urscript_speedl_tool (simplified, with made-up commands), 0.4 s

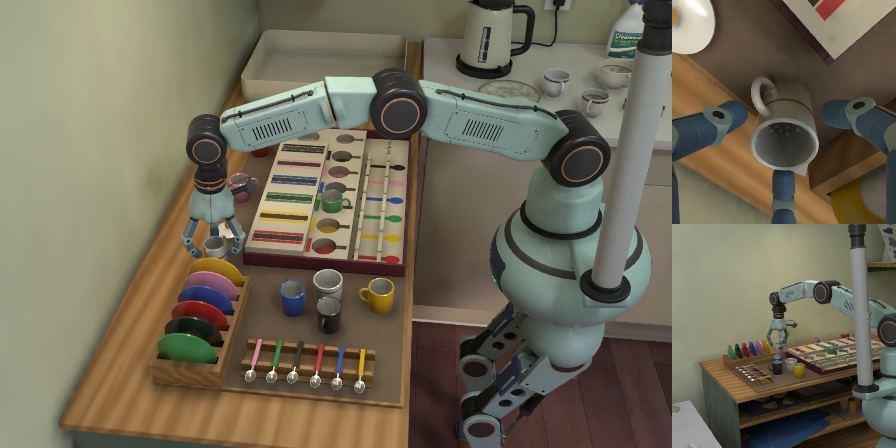R -253 870 1000, -7 100 0, 14 1 -99, 59, tips 0 -37 146, 33 19 146, -33 19 146. Base. Camera 940, 0 63 78, 100 0 0

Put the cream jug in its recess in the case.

speedl(in_tool([0.000, 0.000, 0.000, 0.00, 0.00, 0.00]), a=5)
rq_move(164)
set_thumb([0.000, 0.010, 0.000])
set_index([-0.010, -0.005, 0.000])
set_middle([0.010, -0.005, 0.000])
set_base([0.000, 0.000, 0.000])
